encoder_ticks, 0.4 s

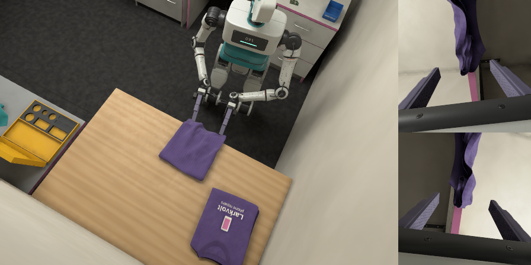R joints -10 17 -26 98 -111 -29 31, 532 -174 788, 99 7 12, -12 2 99, 106. L joints 33 13 -87 80 -66 -76 22, 563 20 790, 99 -2 12, 12 -2 -99, 106. Torso joints 297. Base. Camera 1389 3 2456, -41 -6 -91, -32 95 8
1933,2244,1748,3163,781,1723,2397,106,2429,2199,1053,2955,1293,1181,2295,106,297,0,0,2048

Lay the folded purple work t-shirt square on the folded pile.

2029,2252,1694,3049,727,1659,2484,106,2454,2154,1057,2824,1255,1209,2387,106,297,0,0,2048
